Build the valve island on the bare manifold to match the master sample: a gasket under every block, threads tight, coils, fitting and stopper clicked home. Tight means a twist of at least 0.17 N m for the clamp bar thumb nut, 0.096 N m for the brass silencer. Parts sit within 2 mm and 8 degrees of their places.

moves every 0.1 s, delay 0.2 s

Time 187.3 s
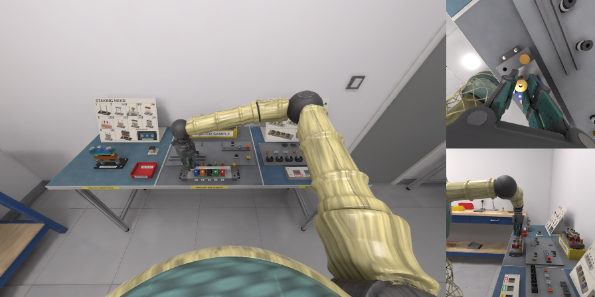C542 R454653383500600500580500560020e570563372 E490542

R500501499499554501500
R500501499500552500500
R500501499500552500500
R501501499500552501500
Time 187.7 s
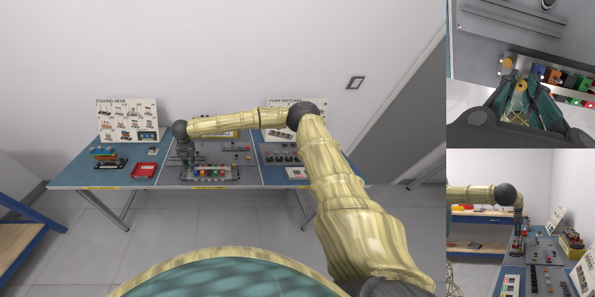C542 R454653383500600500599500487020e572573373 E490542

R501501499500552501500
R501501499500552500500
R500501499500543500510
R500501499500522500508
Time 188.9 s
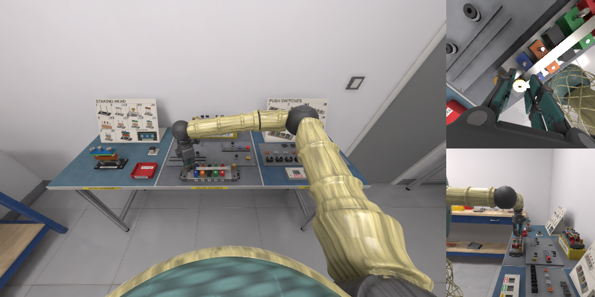C542 R454654383500600500561500421028e572577373 E490542

R500499500500447499500
R499499499500447499500
R500500500500448500500
R500500500500448500500
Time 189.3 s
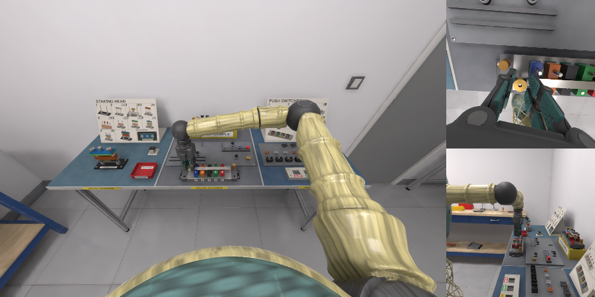C542 R454654382500600500598500478028e571572373 E490542

R500500500500448500500
R499499500500448499500
R500500500500447499500
R500500500500454500500
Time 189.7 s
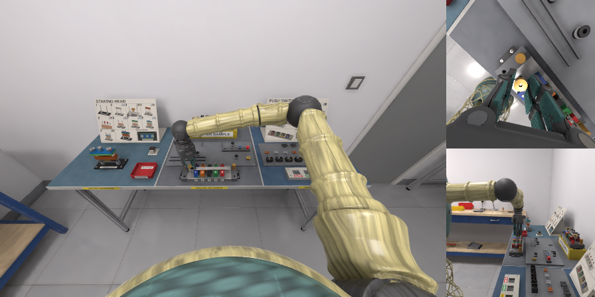C542 R454654382500600500579500561028e571568373 E490542

R500500499500474500500
Re511557502
hold
hold
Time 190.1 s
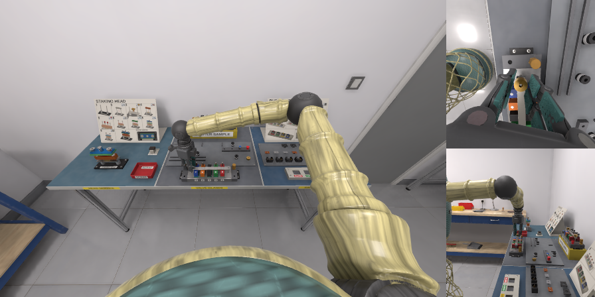C542 R454654382500600500529500596028e570565373 E490542

hold
hold
hold
R500500501500508500485
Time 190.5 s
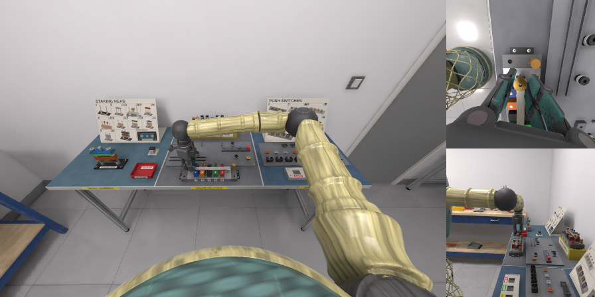C542 R454654382500600500528500596028e572580373 E490542

R501500501500518500500
R500499499500532500500
R500499499500545500500
R500499499500551500500
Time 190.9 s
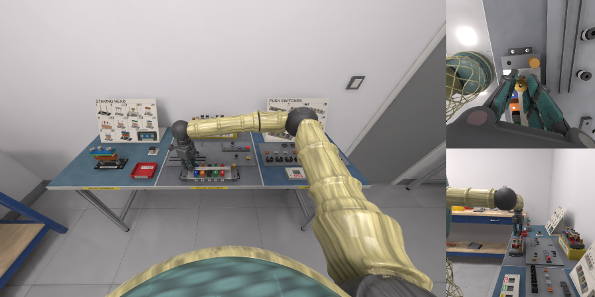C542 R454654382500600500540500592020e572579373 E490542

R500499499500553500500
R500499499500552501490
R500500499500552501500
R500500499500552501500
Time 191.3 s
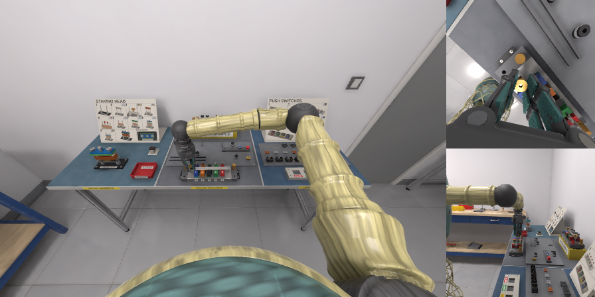C542 R454654382500600500590500544020e572575373 E490542

R500500499500552500500
R500500499500553500500
R501500499500552501500
R501500499500552501500e510545501
